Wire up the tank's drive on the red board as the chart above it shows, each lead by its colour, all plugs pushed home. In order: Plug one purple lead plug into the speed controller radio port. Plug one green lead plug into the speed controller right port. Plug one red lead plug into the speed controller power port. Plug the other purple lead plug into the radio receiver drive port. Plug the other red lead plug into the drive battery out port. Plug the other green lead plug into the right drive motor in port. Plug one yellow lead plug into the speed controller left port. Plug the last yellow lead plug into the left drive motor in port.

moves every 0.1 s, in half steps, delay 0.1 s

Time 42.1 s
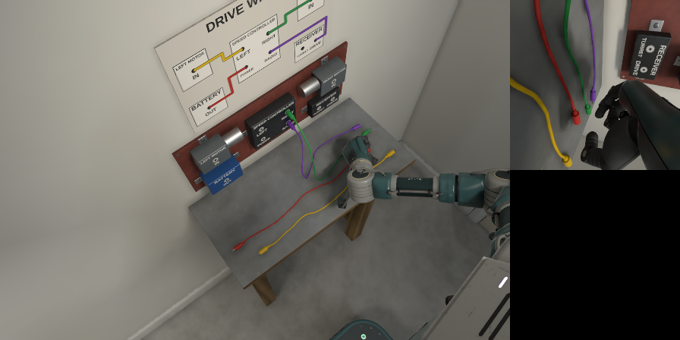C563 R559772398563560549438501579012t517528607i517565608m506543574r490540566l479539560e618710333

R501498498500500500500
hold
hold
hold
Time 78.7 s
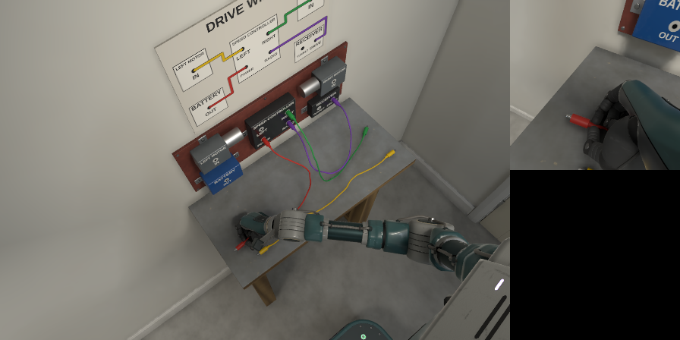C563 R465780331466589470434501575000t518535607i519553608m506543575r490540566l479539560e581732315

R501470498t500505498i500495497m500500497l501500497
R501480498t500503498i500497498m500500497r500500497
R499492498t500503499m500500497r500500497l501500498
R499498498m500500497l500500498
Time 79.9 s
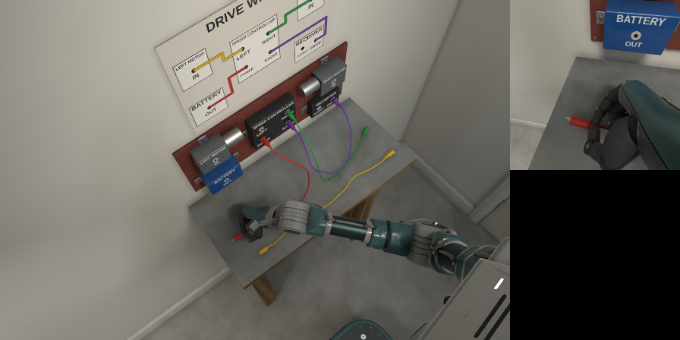C563 R466767335452579461461520590000t518536606i519552608m507544565r490542558l479540553e580734310

R505476520455560505500t500504498e484504490
R503478519455558505500t501505498i501495498m500500499r499500499e486496505
R503476521453558506500t500504498i500496498e488492515
R503478521453560506500e487492517
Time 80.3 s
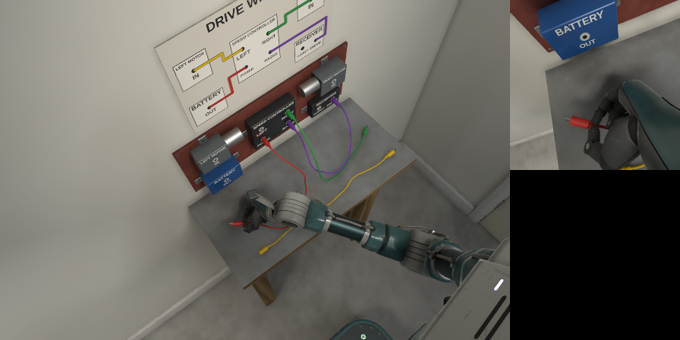C563 R466761340432563463500551586000t518536606i520552608m507544564r490542557l478541552e577735310

R500478523455560505500e484488521
R498478524455558505500t500505498i501495497e483484524
R497480528455558505500i501496498e481484524
R496482532455556505500t501504498e481482526
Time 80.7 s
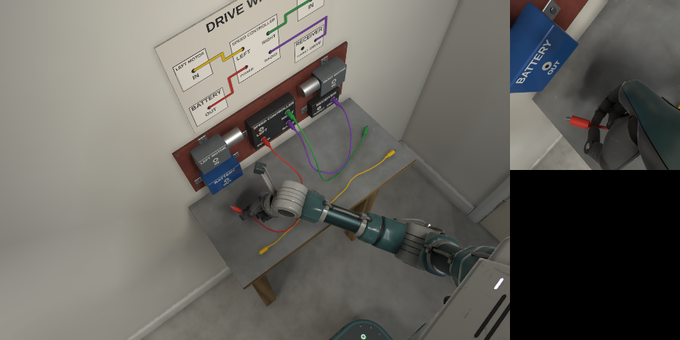C563 R466756346417550477530576557000t517536606i519552608m507544564r490542557l478541552e574732314

R492488531468542504500t501505498e478484521
R490494530481524503500m500500501
R491498516491510502500t500504498
Rr500500501
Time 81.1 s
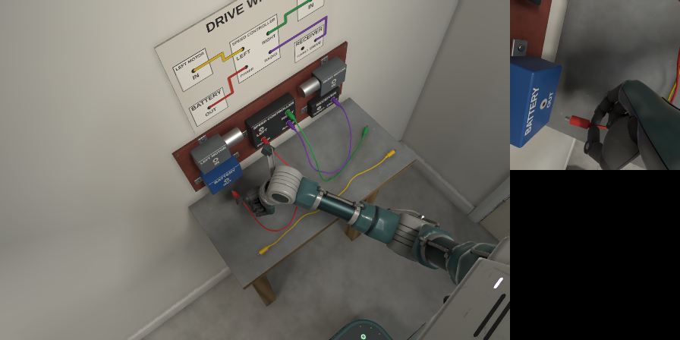C563 R464754353411545490540587530000t518536606i519552608m507544564r490542557l478541552e570730317

hold
R501498496
hold
hold
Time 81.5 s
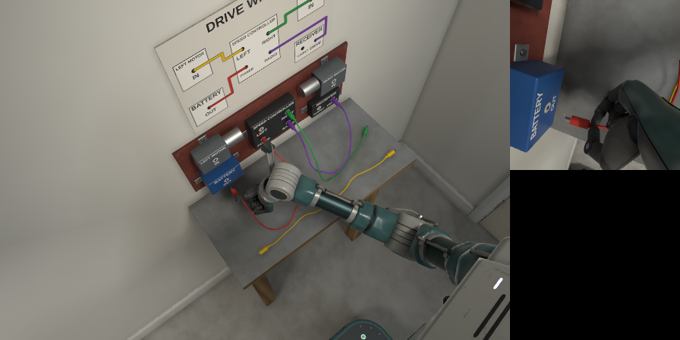C563 R463754353411544490540587530000t518536606i519552608m507544565r490542558l478541552e570730317

R494500507498508499500
R487500517499514498500
R484500521499512498500
R485500517500508500500
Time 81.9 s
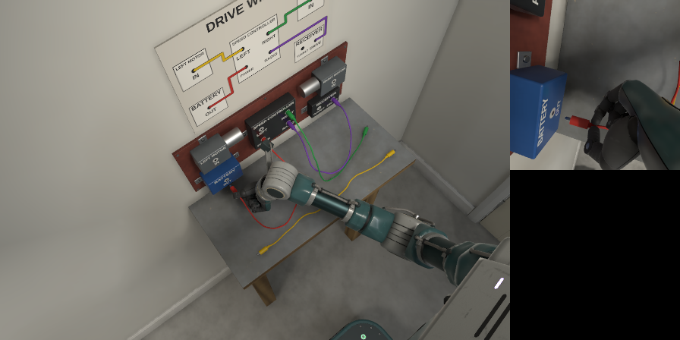C563 R461754357411546496543586526000t518536606i519552608m507544565r490542558l478541552e566729317

R488498513
R491498510
R494498509
R495498505
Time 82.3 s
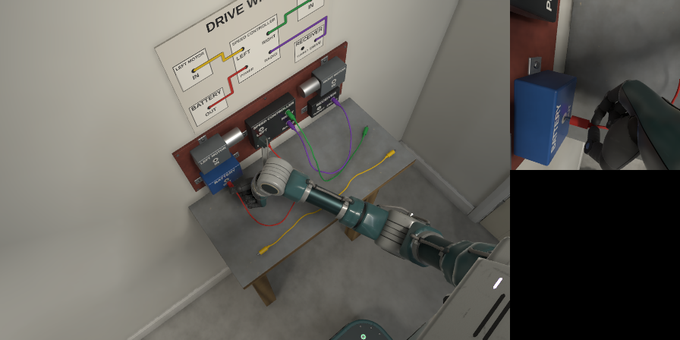C563 R459755360411545498543587525000t517536606i519552608m507544565r490542558l478541552e564727318

R495498503
Rt501505498i501495497
Rt501506497i501494496m500500499r500501499
Rt501507497i501493496r500501498l500500499
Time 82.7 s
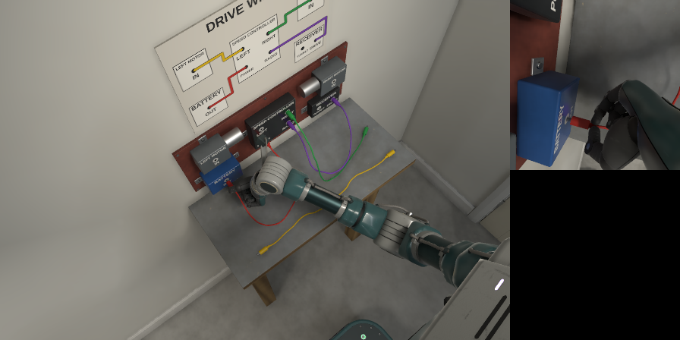C563 R459754360411545498543587525000t517536606i520552608m507544565r490542558l478541552e563727318

Rm500501498
Rt502508496i502492495
Rt502512494i502489493
R498496501t502513493i501487492
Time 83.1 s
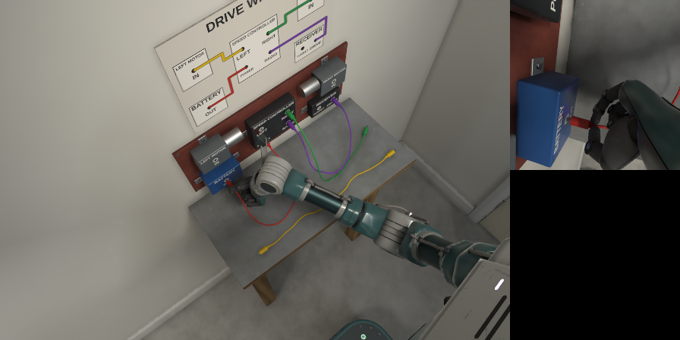C563 R459755360411546497544587525000t518536607i524553609m507545563r490543556l478541551e563727318

R493492504500500500500i498488492
R493496504t503513493i501487491
R492496506
R491494510
